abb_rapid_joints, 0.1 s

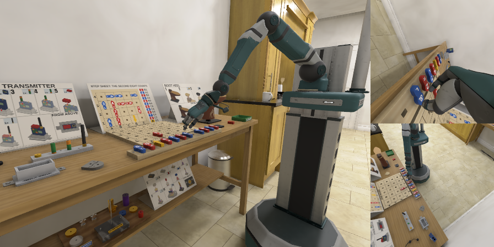R joints 30 48 102 -18 -47, 602 -335 48, 5 -54 -84, 100 9 0, 13, tips 15 27 124, 16 67 126, 7 43 74. Torso joints 672. Base. Camera 1197 288 250, -66 -72 -21, -74 68 1
MoveAbsJ [30.5,47.6,102.1,-17.6,-46.9], vmax, fine, tool0;
g_MoveTo 12.9;
Set_thumb [14.7,27.1,124.3];
Set_index [15.7,66.7,125.9];
Set_middle [6.5,43.2,74.3];
Set_torso [672.2];
Set_base [0.0,0.0,0.0];

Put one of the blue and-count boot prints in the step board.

MoveAbsJ [30.5,49.4,101.2,-18.3,-46.9], vmax, fine, tool0;
g_MoveTo 12.8;
Set_thumb [14.8,26.3,124.3];
Set_index [15.7,66.6,125.8];
Set_middle [6.5,43.3,74.5];
Set_base [-0.1,0.0,0.0];
